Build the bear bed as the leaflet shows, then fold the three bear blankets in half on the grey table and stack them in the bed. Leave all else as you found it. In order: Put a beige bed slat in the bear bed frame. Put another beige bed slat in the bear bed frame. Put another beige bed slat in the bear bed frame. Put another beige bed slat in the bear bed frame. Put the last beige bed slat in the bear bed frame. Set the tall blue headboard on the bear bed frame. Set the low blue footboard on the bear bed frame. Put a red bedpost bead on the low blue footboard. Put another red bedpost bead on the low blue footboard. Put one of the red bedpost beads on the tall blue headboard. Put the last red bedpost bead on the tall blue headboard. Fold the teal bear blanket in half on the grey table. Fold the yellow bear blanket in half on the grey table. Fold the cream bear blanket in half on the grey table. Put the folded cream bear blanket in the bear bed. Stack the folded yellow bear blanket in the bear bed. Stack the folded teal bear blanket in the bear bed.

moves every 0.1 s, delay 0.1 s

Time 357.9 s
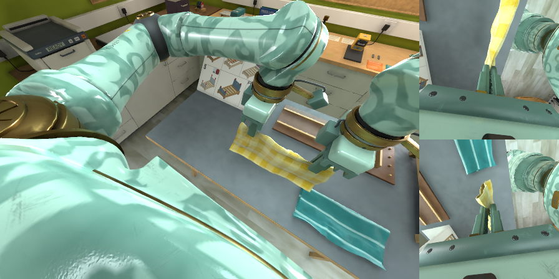C556 R561577288500600500441500419007e615533241 L529578311500600500441500419002e467538348 E537556

R506470500 L507469501500501499500
R504479500 L505478500
R503487500 L503487500
R501494500 L501494500
hold
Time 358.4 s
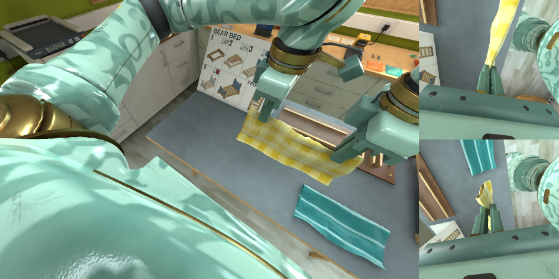C556 R564565288500600500441500419007e615524239 L532566311500600500440500420002e470526347 E537556

hold
hold
hold
hold
B500498500
